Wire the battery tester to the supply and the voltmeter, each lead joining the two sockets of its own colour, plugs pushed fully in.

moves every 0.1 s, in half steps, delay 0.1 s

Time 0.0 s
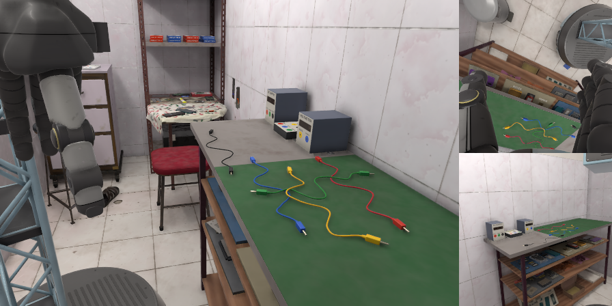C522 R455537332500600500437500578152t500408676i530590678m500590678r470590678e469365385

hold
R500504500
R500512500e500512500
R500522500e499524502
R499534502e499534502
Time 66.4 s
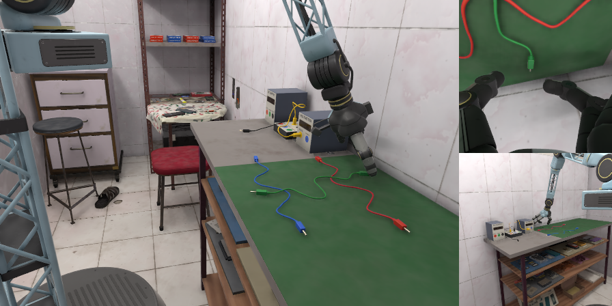C522 R600585459550586505507490599061t500437676i530625657m500521660r470624657e503426458

R500506500
Rt500503500
hold
hold
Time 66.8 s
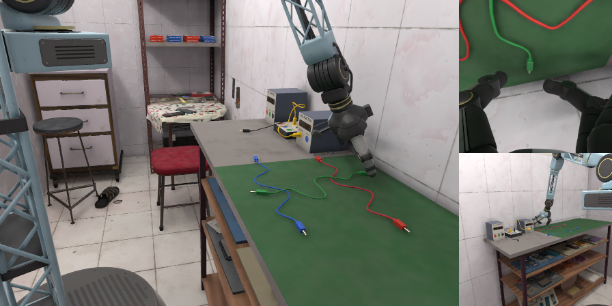C522 R600586459550586505508490599056t500442676i530625657m500521660r470624657e503428460

Rt500499500
hold
Rt500498500
Rt500490500m500497498
Rt500499501i500495505m500489495r500495505
Rt500511501i500493506m500481490r500493506
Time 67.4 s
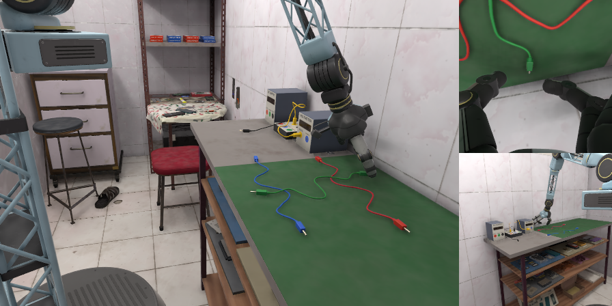C522 R600586459550586505508490599059t500438676i530625657m500520659r470624657e503428460

Rt500517500i500493506m500482490r500493506
Rt500488499i500503497m500510505r500504497
Rt500485499i500506495
Rt500488499
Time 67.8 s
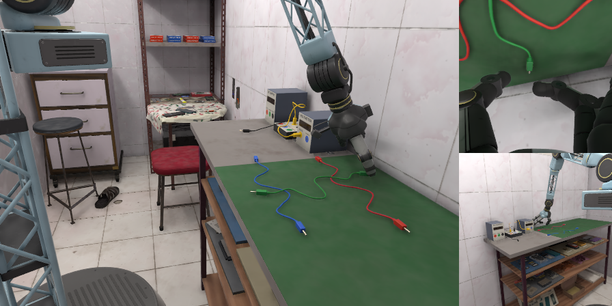C522 R600586459550586505508490599046t500442677i530621660m500511656r470621660e503428460

Rt500499499
Rt500500499
Rt500498500
Rt500500499
Rt500504500
Rt500506500
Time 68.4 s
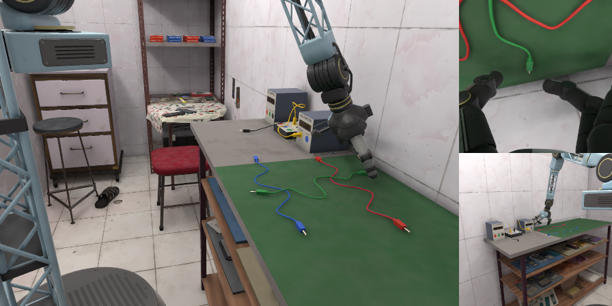C522 R600586459550586505508490599064t500434676i530625657m500521660r470624657e503428460

Rt500506500
Rt500506500
hold
hold
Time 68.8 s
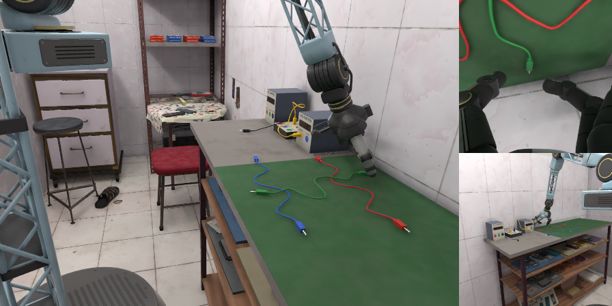C522 R600586459550586505508490599057t500441676i530625657m500521660r470624657e503428460

Rt500501500
Rt500499500
Rt500498500
Rt500497500
Rt500491501i500499501m500495498r500499501
Rt500501502i500496503m500487494r500495504
Rt500513501i500492506m500481489r500493506
Rt500517500i500493506m500484491r500492506
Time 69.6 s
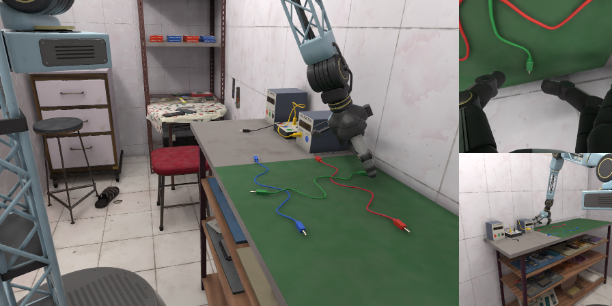C522 R600586459550586505508490599055t500437677i530623658m500516658r470623659e503428460

Rt500514499i500492506m500492496r500492506
Rt500481499i500506494m500518510r500507494
Rt500480499i500508493m500520510
Rt500486499
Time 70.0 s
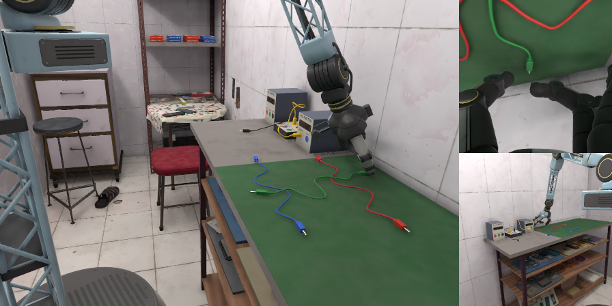C522 R600586459550586505508490599032t500450677i530616664m500505653r470616664e503428460

Rt500495499
Rt500497500
Rt500497500
Rt500500499
Rt500504499
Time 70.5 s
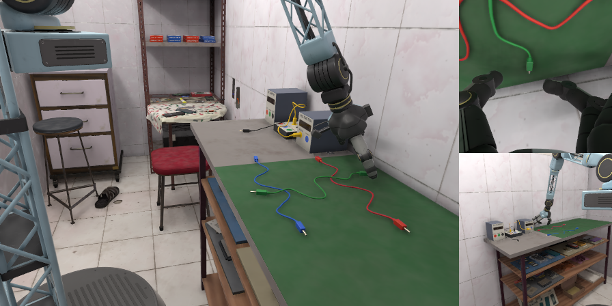C522 R600586459550586505508490599065t500433676i530625657m500521660r470625657e503428460

Rt500507500
Rt500507500
Rt500507500
Rt500505500
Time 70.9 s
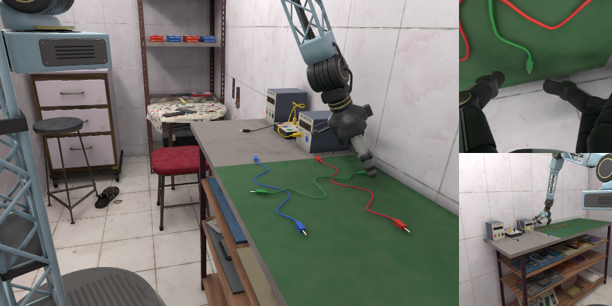C522 R600586459550586505508490599060t500438676i530625657m500521660r470625657e503428460

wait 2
Rt500499500
Rt500498500
Rt500497500
Rt500491501i500499501m500496498r500499501
Rt500501501i500493506m500488494r500494505
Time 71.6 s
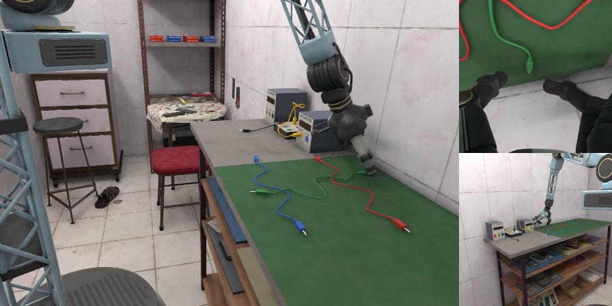C522 R600586459550586505508490599057t500441676i530625657m500521660r470625657e503428460

Rt500512501m500481490r500493506
Rt500516500i500492506m500484491r500492506
Rt500514500i500492506m500491496r500492506
Rt500509499i500492506m500497500r500492506
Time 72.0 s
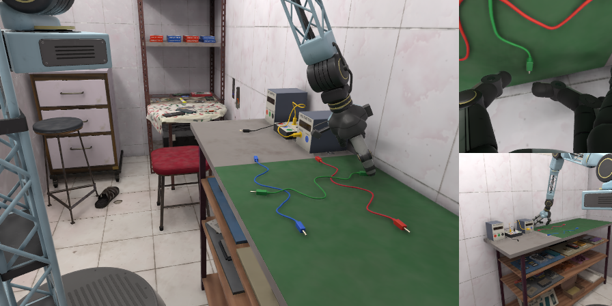C522 R600586459550586505508490599030t500450677i530616664m500503650r470617663e503428460

Rt500476499i500509492m500519510r500509493
Rt500477500
Rt500484499i500511491m500516507
Rt500494499
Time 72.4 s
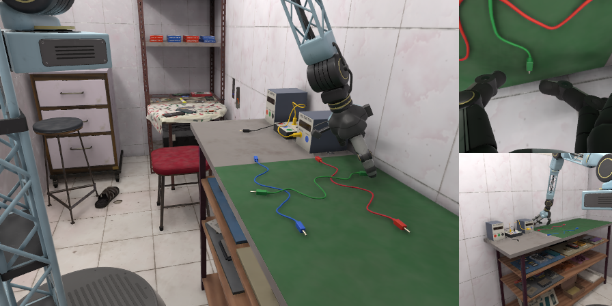C522 R600586459550586505508490599058t500436677i530622659m500518659r470623659e503428460

Rt500496499
Rr500501499
Rt500501499
Rt500505500
Rt500508500
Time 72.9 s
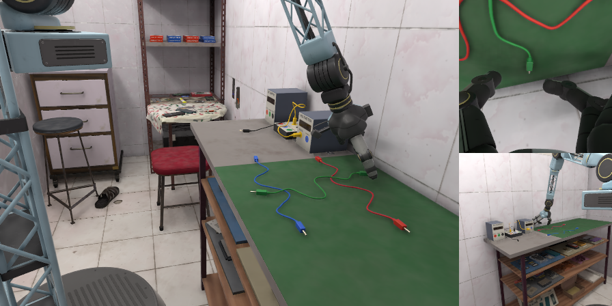C522 R600586459550586505508490599066t500432676i530625656m500521660r470624657e503428460

Rt500509500
Rt500508500
Rt500506500
hold
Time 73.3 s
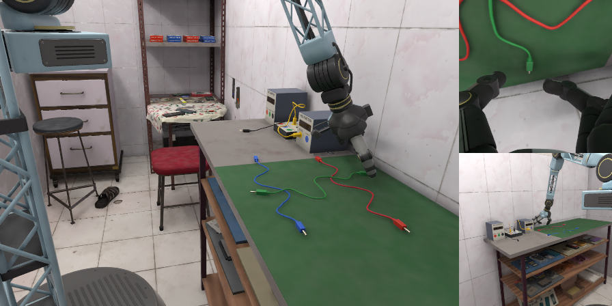C522 R600586459550586505508490599058t500440676i530625656m500521660r470625657e503428460

hold
Rt500499500
Rt500497500
Rt500496500
Rt500490501m500499500
Rt500497502i500496504m500490496r500497503
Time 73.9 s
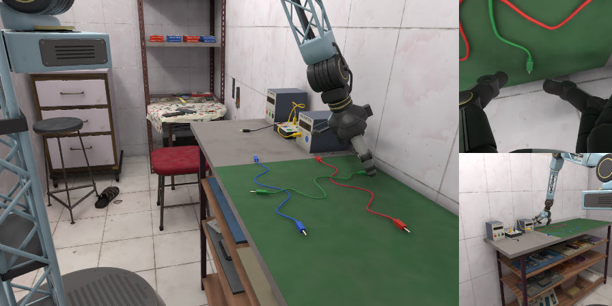C522 R600586459550586505508490599056t500442676i530625656m500521660r470625657e503428460

Rt500508501i500493506m500483491r500493506
Rt500517500i500493506m500481489r500493506
Rt500516500i500492506m500488494r500492506
Rt500483499i500499501m500518508r500497502
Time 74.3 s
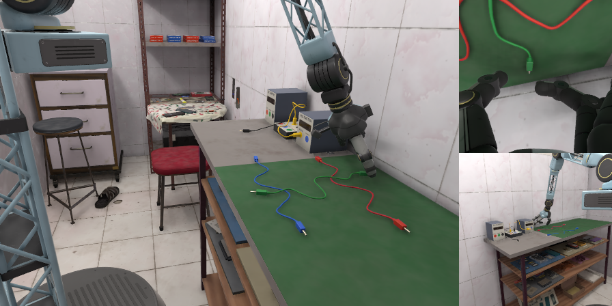C522 R600586459550586505508490599038t500445677i530619662m500506652r470619662e503428460

R500504500500498500500t500481499i500507494r500507494
R501508498500494500500t500486499
R502512494t500498499r500507494
R502512494t500499499
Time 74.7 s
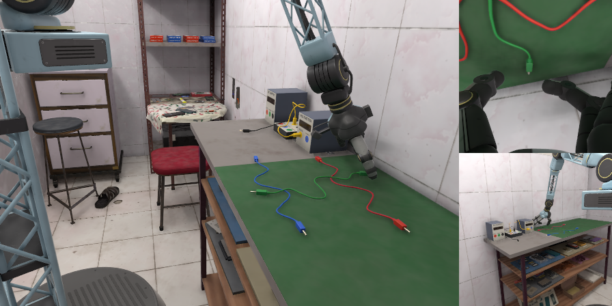C522 R600587459550586506506490599064t500435676i530622659m500522659r470622659e504429459

R501510498i500501499
R501508498t500501499
R501504498t500505500
Rt500508500
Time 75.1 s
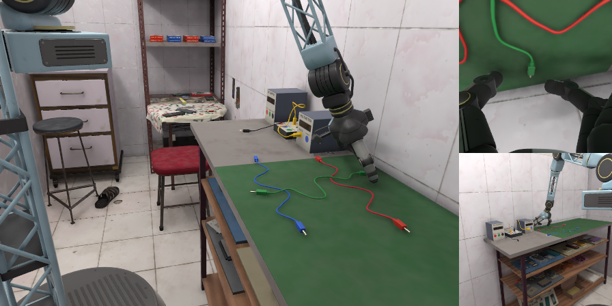C522 R600589458550586506505490599067t500434676i530624657m500524660r470624657e505431458

Rt500508500
Rt500507500
hold
hold
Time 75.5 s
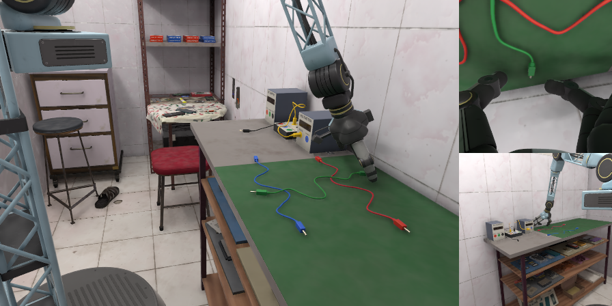C522 R600589458550586506505490599058t500443676i530624657m500524660r470624657e505431458

R500500500
Rt500499500
Rt500497500
hold
Rt500489501i500499501m500496499r500499501
Rt500499501i500495505m500489495r500494505
Rt500510501i500493506m500482491r500493506
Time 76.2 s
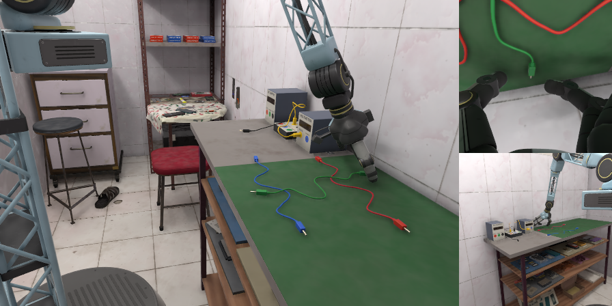C522 R601589458550586506505490599060t500438676i530624657m500522659r470624657e505431458

Rt500517500i500493506m500483491r500492506
Rt500515499i500492506m500489495r500492506
Rt500511499i500492506m500496499r500492506
Rt500479499i500508493m500519509r500509493
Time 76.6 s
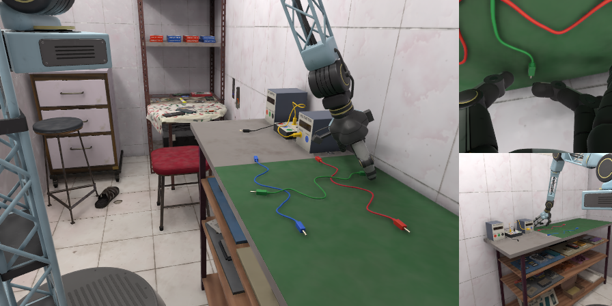C522 R601589458550586506505490599027t500454676i530615665m500504651r470614665e505431458

Rt500479500
Rt500479500
Rt500487499
Rt500491500
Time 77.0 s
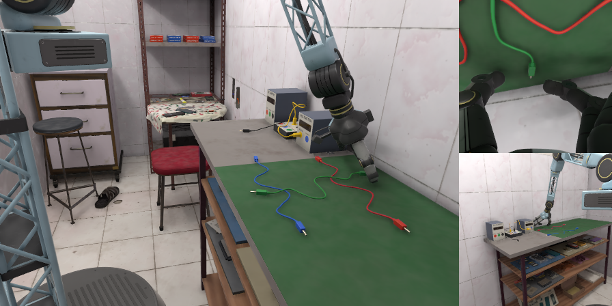C522 R601589458550586506505490599064t500435676i530624658m500522659r470624658e505431458

Rt500494500r500501499
Rt500500499
Rt500505499
Rt500509500
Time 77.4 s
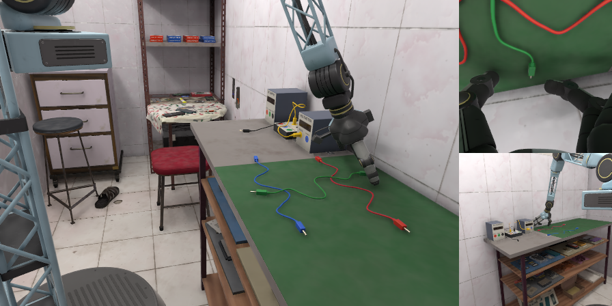C522 R601589458550586506505490599072t500428676i530624657m500523660r470625657e505431458

Rt500511500
Rt500512500
Rt500511500
Rt500508500
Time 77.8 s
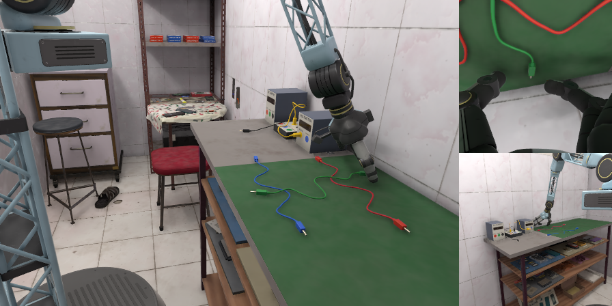C522 R601589458550586506505490599060t500440676i530624657m500523660r470625657e505431458

hold
Rt500501500
Rt500498500
Rt500496500
Rt500489501m500499500
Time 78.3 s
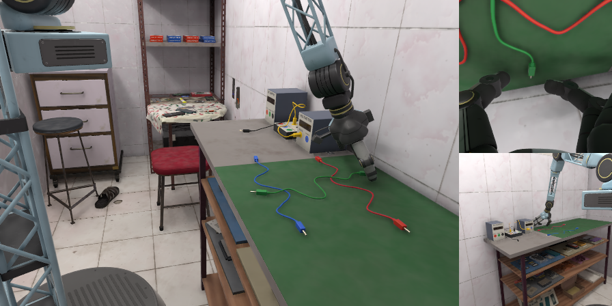C522 R601589458550586506505490599055t500445676i530624657m500523660r470625657e505431458

Rt500495501i500496503m500491496r500496504
Rt500507501i500493506m500483492r500493506
Rt500516500i500492506m500481490r500493506
Ri500492506m500488494r500492506
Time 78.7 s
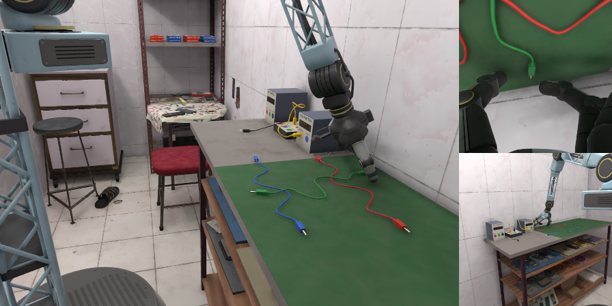C522 R601589458550586506505490599045t500443677i530620661m500512654r470620661e505431458

Rt500512499i500492506m500495499r500492506
Rt500508499i500492505m500500502r500492506
Ri500492505r500492505
Rt500501500i500492505r500492505
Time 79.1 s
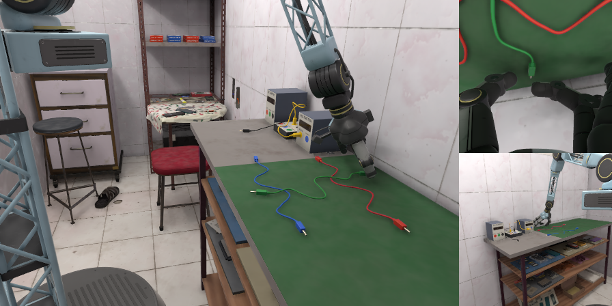C522 R601589458550586506505490599023t500458675i530609668m500504652r470611668e505431458

Rt500500495i500514490m500510508r500510492
Rt500519486i500518487m500514508r500515489
R500500500502502501500t500510486i500516488m500520506r500515489
R499500502503508500500t500506489r500509493
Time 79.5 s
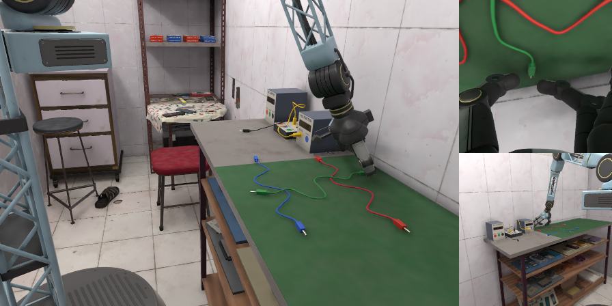C522 R600589458550586506505490599024t500467668i530620660m500515659r470618662e505431458

R499502502501510498500t500501492
R498502506t500501496
hold
R498500499
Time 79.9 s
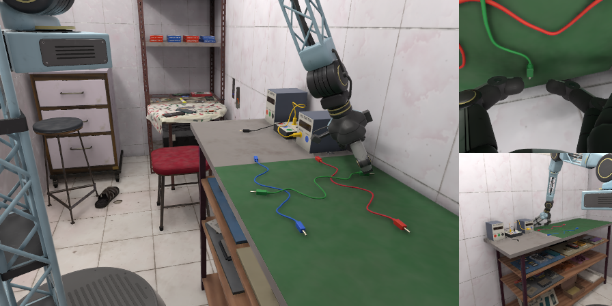C522 R600590459551586505510489599032t500471658i530624657m500526660r470624657e505431462

R499502502
hold
hold
hold
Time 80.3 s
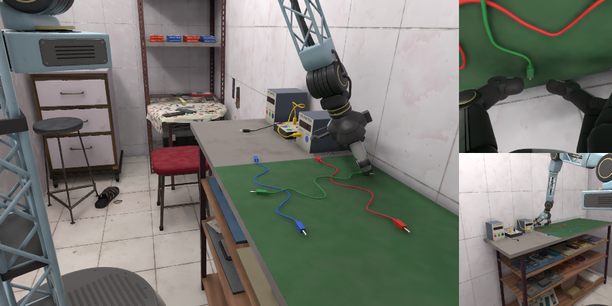C522 R600590459551586504510489599032t500471658i530624657m500526660r470624657e505431463

hold
R500506500t500504500m500497500
R501512498500498500500t500502499m500498499
R502520497499494502500t500506497i500496503m500491496r500498502
R502526497499492502500t500502500i500501500m500498500r500500499
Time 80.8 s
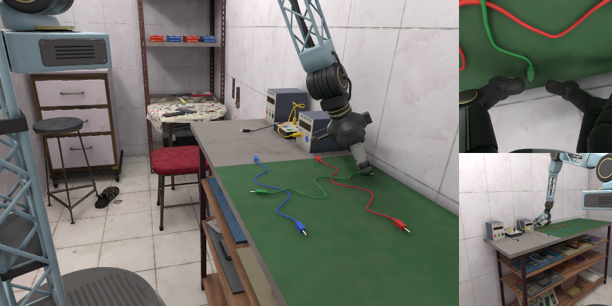C522 R600591459551586505509489599028t500473658i530624657m500525660r470624657e505432463

R501526496500494500500t500502499i500500501m500496499r500499500
R500520500t500506498i500495504m500491496r500497502
R499512502t500501501i500500499m500501501r500504496
R497508500t500501500i500501499m500498500r500505495
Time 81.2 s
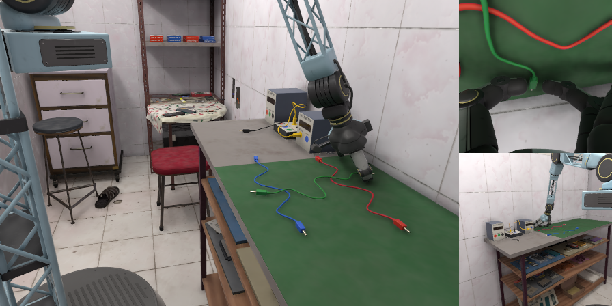C522 R601596458550586506505490599018t500477656i530623659m500518658r470618662e507437460

R498508499t500498502m500505503r500505495
Rt500497503i500504496r500505496
Rt500496504i500504496
Rm500502501
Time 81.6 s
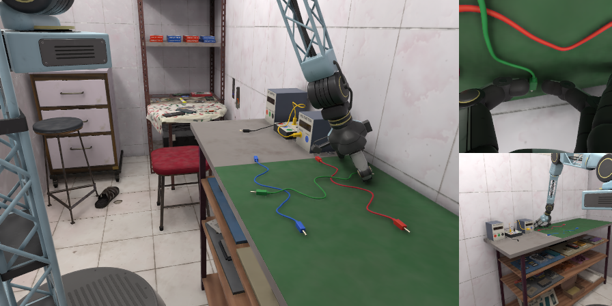C522 R601597458550586507505489599018t500479656i530621660m500520659r470618663e507437460

Rt500495504i500505495r500504496
Rt500500503m500498501
R498506499t500503502i500505496m500495500
R497504498t500503502i500504496m500495500
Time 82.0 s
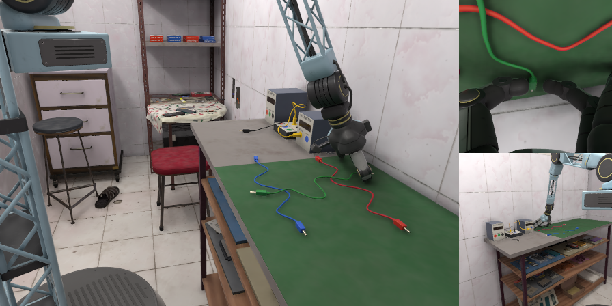C522 R601596458550586506505490599019t500479656i530621661m500521660r470622660e507437461

Rt500503501m500495500
R499506502t500503501m500495500
Rm500495500
R499506502t500499501m500499500
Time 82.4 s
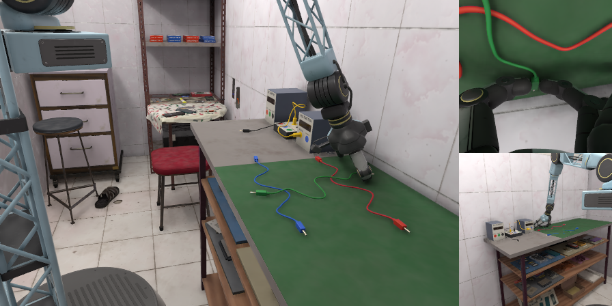C522 R600596458550586506505490599009t500482657i530624657m500515660r470621661e507437461

Rt500502498i500497503m500492495r500502498
R499502502t500507495i500494505m500485490r500499501
R499494502t500511493i500493506m500480487r500495504
R500484500t500511494i500492506m500482489r500493505
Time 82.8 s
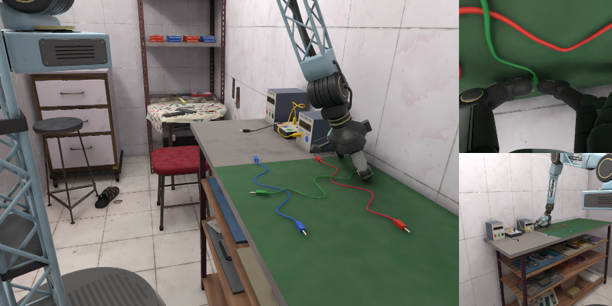C522 R600596458550586506505490599005t500483656i530621660m500512658r470619662e507437461

R498476499t500509496i500492506m500486493r500492506
R498470499t500505498i500492506m500492497r500492505
R500468500i500492505r500492505
R500468500i500492505r500494504
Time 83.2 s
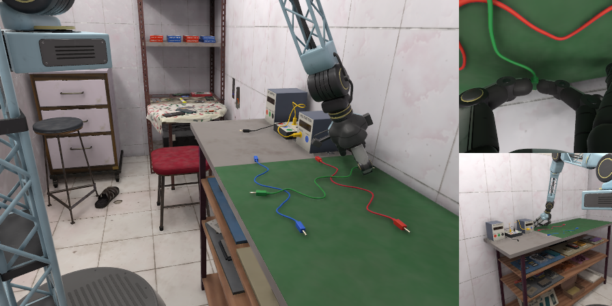C522 R600591458550586506505490599005t500483657i530611667m500512659r470609669e505433459

R500470500i500492505r500493504
R499474502i500492505r500495503
R499486502i500492504r500498501
Ri500494503r500498501
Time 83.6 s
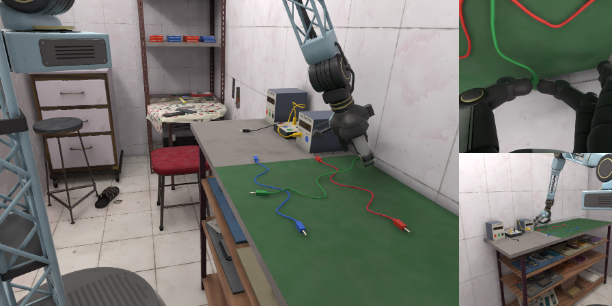C522 R600585458550586506505490599005t500483657i530602673m500512660r470602674e503428456

Ri500495502
hold
hold
R493496502
R482492504
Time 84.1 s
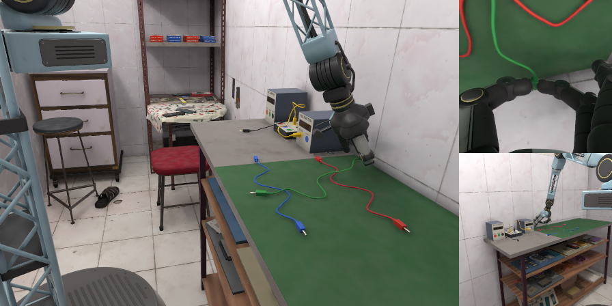C522 R600585458550586506505490599005t500483657i530596676m500512660r470600674e503427455

R461486508500504503500
R441482515501510506500
R417476520500520510500
R400472527502530514500t500506497i500499500m500490495r500499500
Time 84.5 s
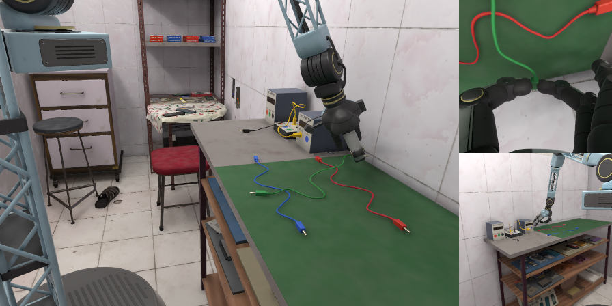C522 R592582459549587505509489599005t500483657i530596676m500512660r470600674e500422462

R398470526504540518500t500508496m500488493
R400472523505548524500t500509495m500486492r500498501
R404474521506552525500t500510495m500484491r500497501
R406474525510550523500t500511493m500482489
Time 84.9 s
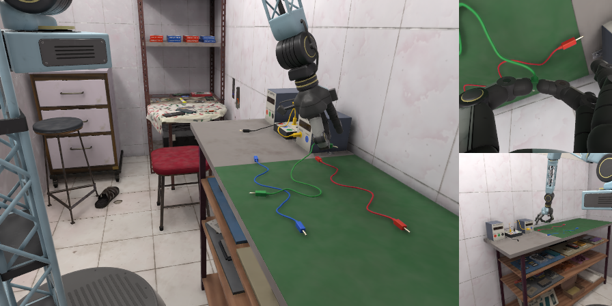C522 R571576464538592495537489592005t500484657i530594676m500512659r470599675e492409472

R406474529513550522500t500512493m500481489r500497501
R407474530516550522500t500513493m500480489
R410476537517552520500
R413474545520552517500
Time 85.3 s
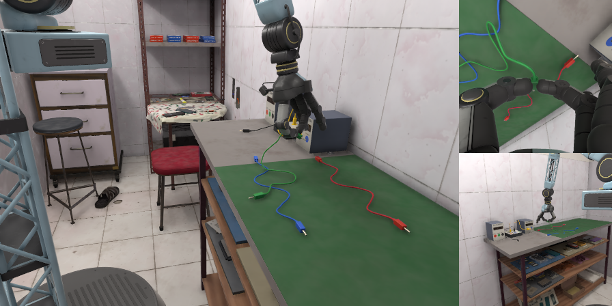C522 R550571469521598493570490571005t500484657i530594676m500512660r470595676e485399468

R419474551521550516500
R421476555522550514500
R426476562523550512500
R431476568524550508500
